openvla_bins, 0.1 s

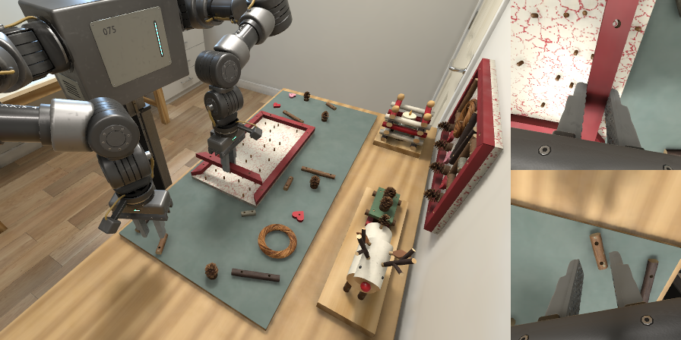R -237 143 639, 0 74 67, -100 -4 4, 29. L -77 -15 812, 0 73 68, -51 58 -63, 21. Base. Camera 630, 0 -74 -68

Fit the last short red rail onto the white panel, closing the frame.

128 128 128 128 128 128 68 126 136 128 128 128 128 0 128 128 128
